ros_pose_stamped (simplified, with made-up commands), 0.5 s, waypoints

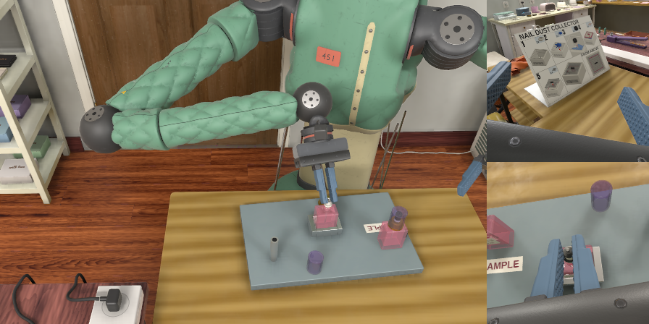R 548 54 117, 63 39 -67, 52 -85 0, 11. L 637 329 302, 92 -38 -7, -39 -88 -29, 110. Camera 1243 114 841, -69 -25 -68, -33 94 -1
right_pose: {position: {x: 0.5483, y: 0.0542, z: 0.1174}, orientation: {x: -0.881, y: -0.248, z: -0.388, w: 0.110}}
right_gripper: {position: 0.0106}
left_pose: {position: {x: 0.6369, y: 0.3287, z: 0.3022}, orientation: {x: 0.690, y: -0.246, z: 0.680, w: 0.036}}
left_gripper: {position: 0.1100}

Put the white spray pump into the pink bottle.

right_pose: {position: {x: 0.5479, y: 0.0544, z: 0.1112}, orientation: {x: -0.881, y: -0.248, z: -0.388, w: 0.111}}
right_gripper: {position: 0.0081}
left_pose: {position: {x: 0.6371, y: 0.3286, z: 0.3021}, orientation: {x: 0.689, y: -0.246, z: 0.681, w: 0.035}}
